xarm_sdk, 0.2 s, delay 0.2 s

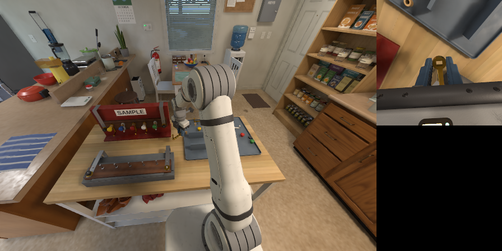R 575 121 141, 0 0 -100, -79 -62 0, 24. Base. Camera 6 140 731, 73 -9 -68, -12 -99 0
arm.set_servo_cartesian([575.3, 121.1, 140.6, -179.9, -0.3, -51.9])
arm.set_gripper_position(183)
base.move(0.0, 0.0, 0.0)

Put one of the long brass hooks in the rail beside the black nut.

arm.set_servo_cartesian([532.3, 245.1, 141.1, -180.0, 0.1, -38.2])
arm.set_gripper_position(142)
base.move(0.1, 0.0, 0.0)
